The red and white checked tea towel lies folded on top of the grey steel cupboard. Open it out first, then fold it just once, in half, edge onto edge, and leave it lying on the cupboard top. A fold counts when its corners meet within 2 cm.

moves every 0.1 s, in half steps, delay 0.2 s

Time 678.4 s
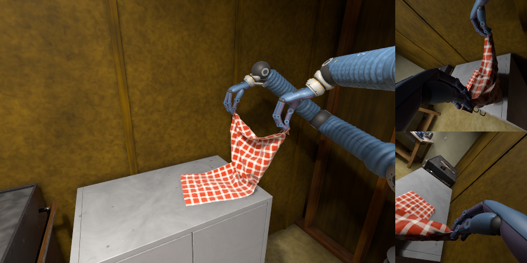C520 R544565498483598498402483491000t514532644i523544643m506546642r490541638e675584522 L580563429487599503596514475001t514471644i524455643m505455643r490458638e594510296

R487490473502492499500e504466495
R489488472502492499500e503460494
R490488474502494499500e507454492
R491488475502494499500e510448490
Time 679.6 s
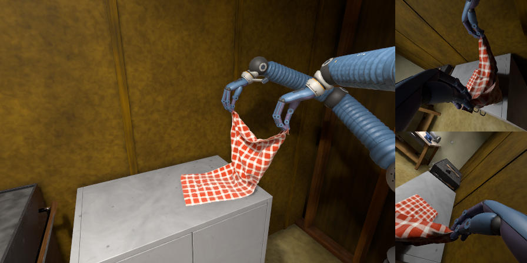C520 R541560492485599499402485484000t514532644i523544643m506546642r490541638e685553514 L580563429487599503596514475001t514471644i524455643m505455643r490458638e594510296

R524486530499508503500e536472487
R524488526498508501500e528480489
R519490521498506501500e521488493
R514494513e513496495
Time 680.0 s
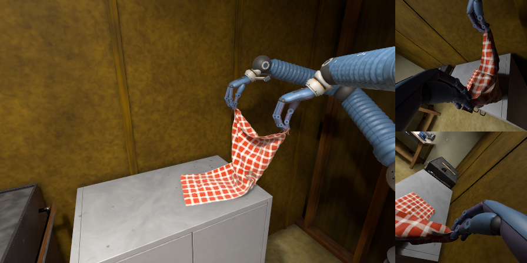C520 R546559499484599499402484489000t514532644i523544643m506546642r490541638e694544510 L580563429487599503596514475001t514471644i524455643m505455643r490458638e594510296

R507494505e504502500
hold
hold
hold
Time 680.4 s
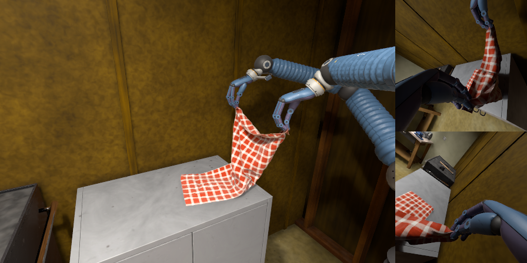C520 R548558502483599498402483491000t514532644i523544643m506546642r490541638e698541508 L580563429487599503596514475001t514471644i524455643m505455643r490458638e594510296

hold
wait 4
Re489532518
Re480556530
Re473570534
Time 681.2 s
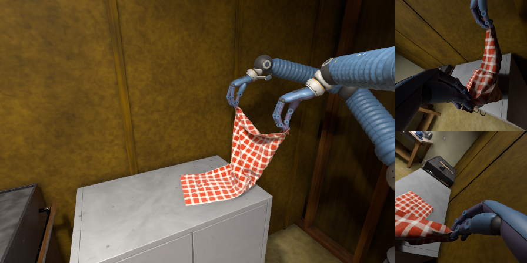C520 R548558502483599498402483491000t514532644i523544643m506546642r490541638e698541508 L580563429487599503596514475001t514471644i524455643m505455643r490458638e594510296

Re474570531
Re470570528
Re469568527
Re467566523
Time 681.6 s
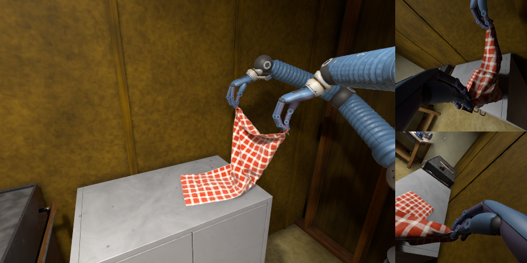C520 R548558502483599498402483491000t514532644i523544643m506546642r490541638e692556515 L580563429487599503596514475001t514471644i524455643m505455643r490458638e594510296

Re468564520
Re466560517
Re471554514
Re472548511
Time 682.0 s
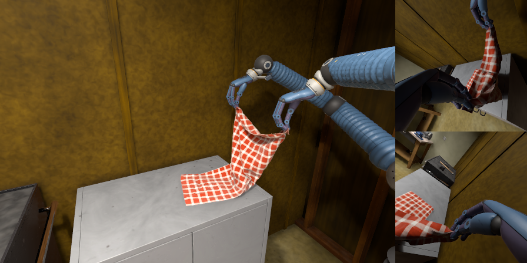C520 R548558502483599498402483491000t514532644i523544643m506546642r490541638e688565518 L580563429487599503596514475001t514471644i524455643m505455643r490458638e594510296

Re471544510
Re474540508
Re481536506
Re480530505
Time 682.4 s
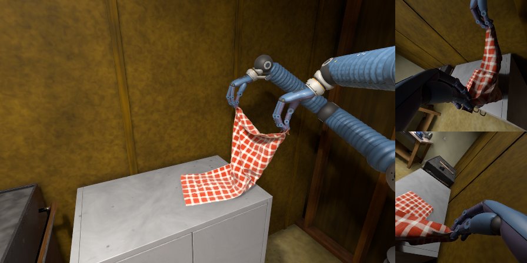C520 R548558502483599498402483491000t514532644i523544643m506546642r490541638e682574521 L580563429487599503596514475001t514471644i524455643m505455643r490458638e594510296

hold
Re486524503
hold
Re488522502
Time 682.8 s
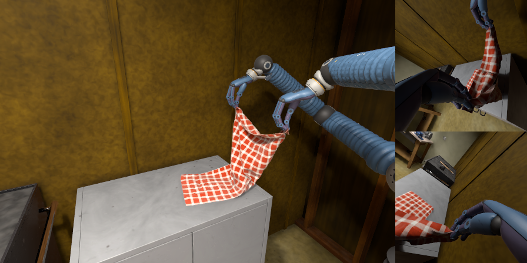C520 R548558502483599498402483491000t514532644i523544643m506546642r490541638e679578521 L580563429487599503596514475001t514471644i524455643m505455643r490458638e594510296

hold
Re492520502
hold
Re492518502
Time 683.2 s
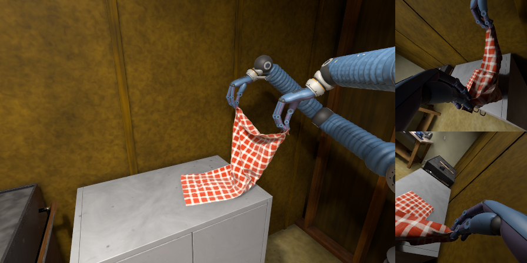C520 R548558502483599498402483491000t514532644i523544643m506546642r490541638e676582522 L580563429487599503596514475001t514471644i524455643m505455643r490458638e594510296

hold
Re489516501
hold
hold
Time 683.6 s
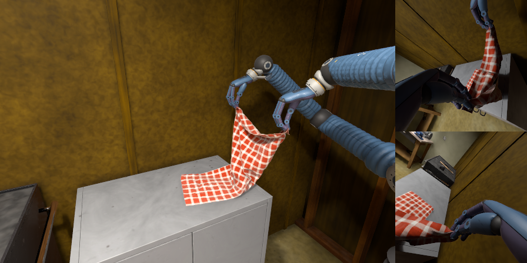C520 R548558502483599498402483491000t514532644i523544643m506546642r490541638e675583522 L580563429487599503596514475001t514471644i524455643m505455643r490458638e594510296

Re497514502
R503494496
hold
Re497512502
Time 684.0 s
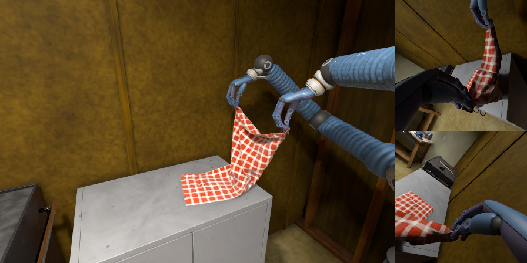C520 R548558502483599498402483491000t514532644i523544643m506546642r490541638e673585522 L580563429487599503596514475001t514471644i524455643m505455643r490458638e594510296

hold
hold
Re495514503
hold
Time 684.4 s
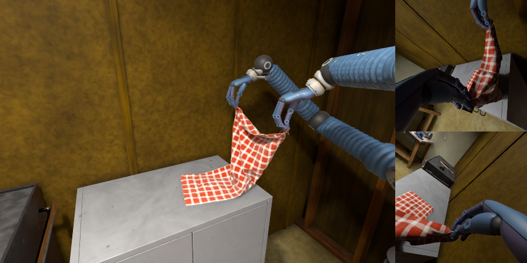C520 R548558502483599498402483491000t514532644i523544643m506546642r490541638e672586522 L580563429487599503596514475001t514471644i524455643m505455643r490458638e594510296

hold
hold
Re497514499
hold
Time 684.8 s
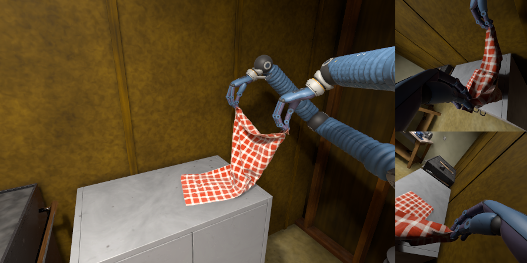C520 R548558502483599498402483491000t514532644i523544643m506546642r490541638e671587522 L580563429487599503596514475001t514471644i524455643m505455643r490458638e594510296

Re496516500
Re495512503
hold
hold
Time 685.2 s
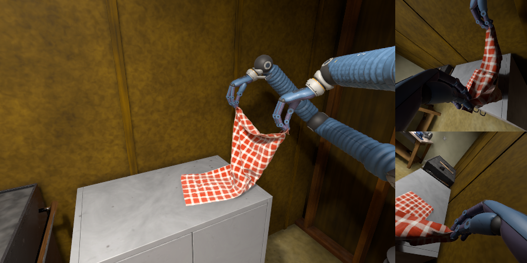C520 R548558502483599498402483491000t514532644i523544643m506546642r490541638e671588522 L580563429487599503596514475001t514471644i524455643m505455643r490458638e594510296

Re498512501
Re496516500
hold
Re497514502
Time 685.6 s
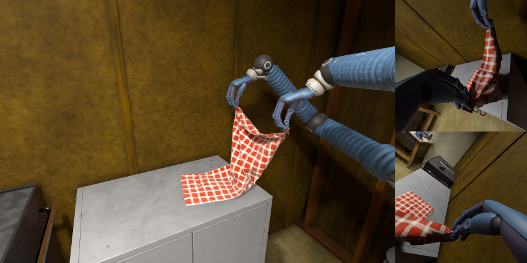C520 R548558502483599498402483491000t514532644i523544643m506546642r490541638e670589522 L580563429487599503596514475001t514471644i524455643m505455643r490458638e594510296

Re496512500 Le499504514
hold
hold
hold
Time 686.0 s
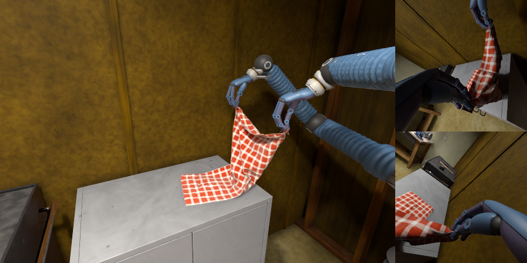C520 R548558502483599498402483491000t514532644i523544643m506546642r490541638e668591522 L580563429487599503596514475001t514471644i524455643m505455643r490458638e594510296

hold
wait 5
R503496496
R499496494
R497496490501498502500
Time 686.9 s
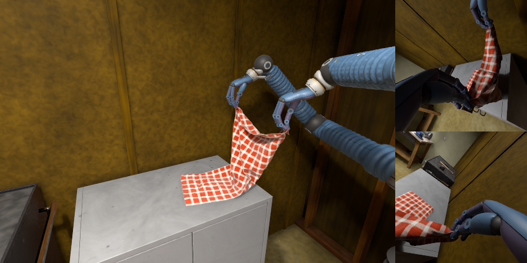C520 R548558502483599498402483491000t514532644i523544643m506546642r490541638e668591522 L580563429487599503596514475001t514471644i524455643m505455643r490458638e594510296

R495496487
R494496485500496500500
R492496482
R490496478500496500500
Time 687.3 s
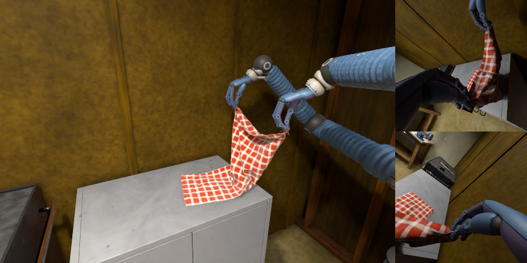C520 R547558500483598498402483490000t514532644i523544643m506546642r490541638e668591522 L580563429487599503596514475001t514471644i524455643m505455643r490458638e594510296

R488494475500494500500
R485494474500494500500e494490497
R483494470500494500500e496486497
R483494466501492502500
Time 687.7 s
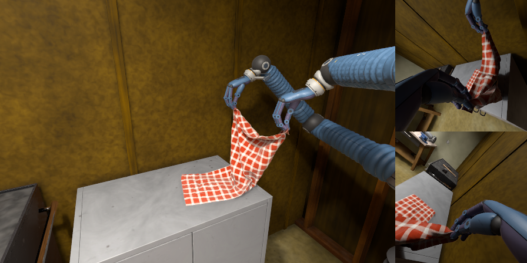C520 R543558495483599498402483486000t514532644i523544643m506546642r490541638e664589521 L580563429487599503596514475001t514471644i524455643m505455643r490458638e594510296

R482496464500492500500
R481494462500492500500
R480492461498492501500e488484495
R481490458498492501500e491480496
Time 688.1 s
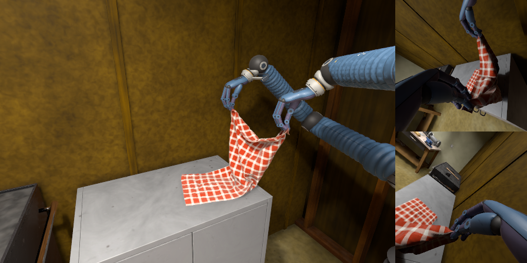C520 R540558489483599497403483481000t514532644i523544643m506546642r490541638e662587521 L580563429487599503596514475001t514471644i524455643m505455643r490458638e594510296

R484488459500492500500e488480495
R483490457500492500500e487474493
R483490457500492500500e490478494
R484488456501492502500e490478494
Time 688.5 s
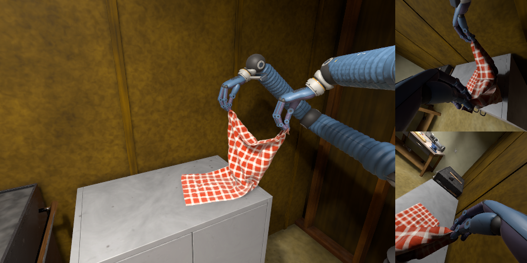C520 R534557480484599495405483475000t514532644i523544643m506546642r490541638e658580519 L580563429487599503596514475001t514471644i524455643m505455643r490458638e594510296

R485486458501492502500e492472493
R488486459500492500500e496468493
R490486462498494501500e498466492
R491484464498494501500e498468492
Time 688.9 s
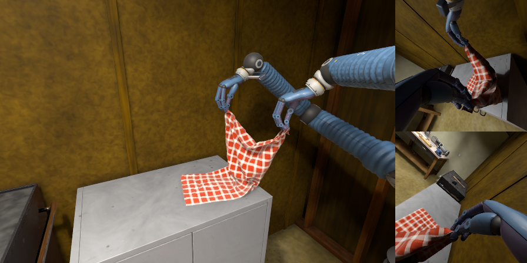C520 R531555471484599495406483469000t514532644i523544643m506546642r490541638e656574517 L580563429487599503596514475001t514471644i524455643m505455643r490458638e594510296

R495482466e500466491
R495482471500496500500e502466492
R499482473e507464492
R499482478e511464491
